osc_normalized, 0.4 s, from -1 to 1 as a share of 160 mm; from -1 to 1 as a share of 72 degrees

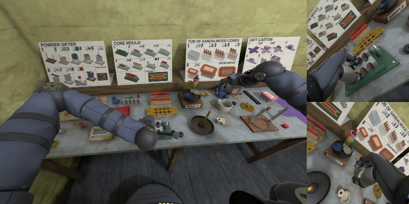R 524 -422 178, 0 0 -100, 100 -1 0, 28, tips 15 26 124, 24 68 125, 6 68 125, -10 40 66, -21 39 59. L 414 -21 59, 14 2 -99, -99 8 -14, 16, tips 15 -30 125, 25 -62 126, 5 -61 125, -10 -43 56, -22 -42 51. Base. Camera 131 -8 550, 71 -7 -70, -10 -100 0

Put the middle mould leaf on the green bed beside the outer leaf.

[0.000, 0.000, 0.000, 0.000, 0.000, 0.000, 0.43, 0.000, 0.000, 0.000, 0.000, 0.000, 0.000, 0.000, 0.000, 0.000, 0.000, 0.000, 0.000, 0.000, 0.000, 0.000, 0.000, 0.000, 0.000, 0.000, 0.000, 0.000, 0.16, 0.001, 0.064, 0.001, 0.001, -0.093, -0.005, 0.003, -0.096, 0.000, 0.001, 0.002, 0.023, 0.001, 0.009, 0.019, 0.000, 0.000, 0.000]
